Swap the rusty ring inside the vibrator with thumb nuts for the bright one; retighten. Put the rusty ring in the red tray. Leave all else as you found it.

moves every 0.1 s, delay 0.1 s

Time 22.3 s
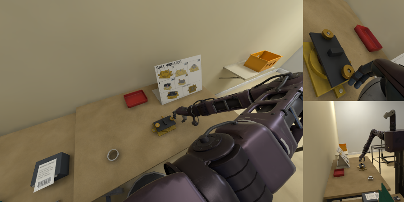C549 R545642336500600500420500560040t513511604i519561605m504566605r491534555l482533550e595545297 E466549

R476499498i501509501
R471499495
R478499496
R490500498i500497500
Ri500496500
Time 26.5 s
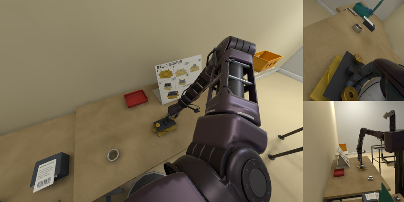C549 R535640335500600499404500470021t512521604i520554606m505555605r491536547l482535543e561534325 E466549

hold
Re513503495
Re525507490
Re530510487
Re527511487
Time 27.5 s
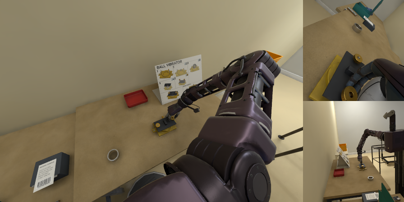C549 R535640336500600500404500471021t513521604i520554606m505555605r491536547l482535543e578541316 E466549

Re520521485
R500494500e519517483
R502486501
R509481504
R525485511t500511498i499493498m500494498
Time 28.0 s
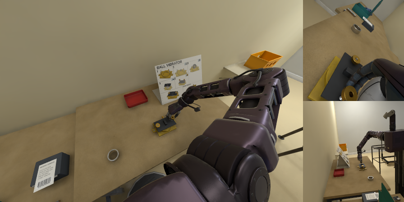C549 R537637336500600500404500471021t513521604i520555606m505555605r491536547l482535543e589549307 E466549

R536496517t500509498i499494498m500495498
R538514519t500511497i499493498m500494498
R531530514t501513497e511563480
R521539507t501514496m500494497e504565480
R508537502501500499500e495550490
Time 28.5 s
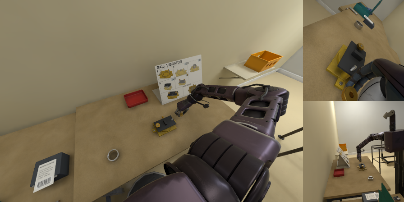C549 R551642344499600499404499471021t512521604i520554605m505555605r491536547l482535543e592561302 E466549

R500529500i499493498
R499519499t501508498i499496499m500496499
R499509499t500501500i500499500m500499500
Rt500498500i500502500m500502500
Rt500496500i500504500m500504500
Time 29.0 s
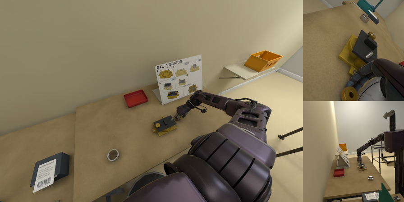C549 R552653344500600500404500471023t512520604i520555606m505556605r491536547l482535543e590576299 E466549

Rt500496500i500505500m500505500
hold
Rt500499500i500504500m500503500r500500503l500500502
Rr500499503l500499503
Rr500498506l501498505
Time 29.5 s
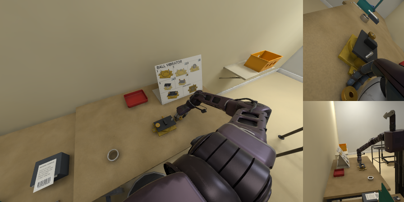C549 R553653344500600500404500471033t512516604i520561606m505562605r491535549l482534544e590576299 E466549

Rt501500500r500500504l500499503
Rr500500503l500500503
Rr500500502l500500502
Rr500500502l501499502
R499499500t500497500i500504500m500504500l501500501
R499489500500502500500t500495500i500506500m500506500r500500501l501500501
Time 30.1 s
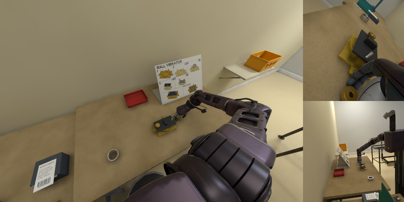C549 R553653344500600500404500471033t513516604i520562605m505562605r491534554l482533549e590576299 E466549

R500477499500506500500
R499472498500508500500
R497474497500509501500
R492477497499509501500
R488480496499510500500
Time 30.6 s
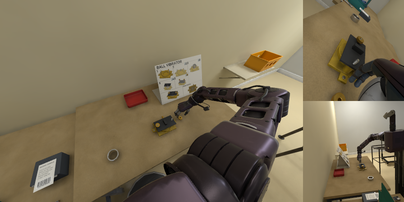C549 R551642343499600500402499482044t513512604i520568605m505568605r491534555l482533550e591555304 E466549

R484478494500515499500
R477481487500517500500
R472488483500518500500
R468495482500518500500
R466499483500517500500
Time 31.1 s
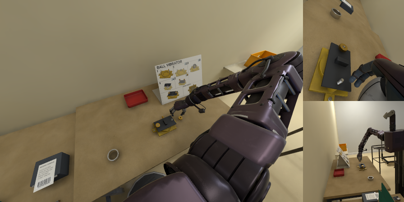C549 R540635338500600500401500511044t513511604i520568605m505568605r491534555l482533550e587537308 E466549

R464499483500517500500
R464499483500517501500
R464500484500517501500
R464500484500517500500
R465502483500517500500
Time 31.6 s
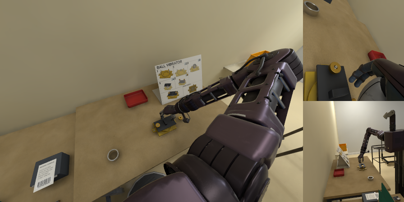C549 R524635331500600500407500537044t513511604i520568605m505568605r491534555l482533550e585537310 E466549

R467506484500517500500e492523512
R473510487500516500500e486524515
R483514492501511500500e484518515
R492517497501506500500e465499524
R497515499501503501500e448484530
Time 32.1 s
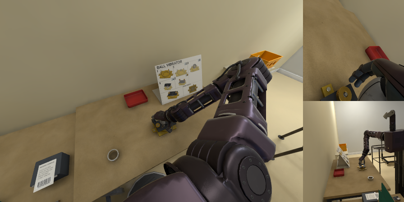C549 R512640325501600500419501559044t513511604i520568605m505568605r491534555l482533550e574546320 E466549

R497507499500501501500e457483522
R498502499e482493508
hold
hold
hold
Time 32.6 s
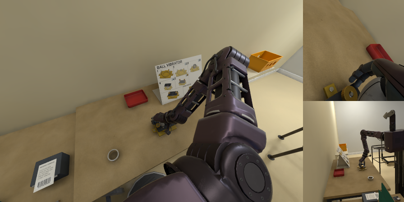C549 R511642325500600500420500560044t513511604i520568605m505568605r491534555l482533550e563542326 E466549

hold
R502498485e492497503
R504497481500499501500e492496503
R503498486
Rm500498500
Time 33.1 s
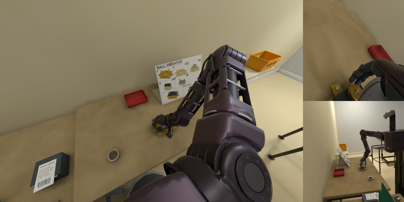C549 R513642320499600500419499559045t513511604i520568605m505571605r491534555l482533550e561541326 E466549

R500500498
Rm500495500
hold
R500498499m500494499
R500492499m500494499e501492500
R500483498m500493499e501483500
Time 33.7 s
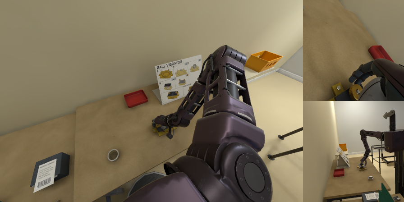C549 R513642320499600500419499559045t513511604i520568605m506571606r491534555l482533550e561540326 E466549

R500475498e500475500
R500471499m500498500e502471498
R499473500m500502500e503474498
R499475500m500503500e502476499
R499476499m500503500e501477500
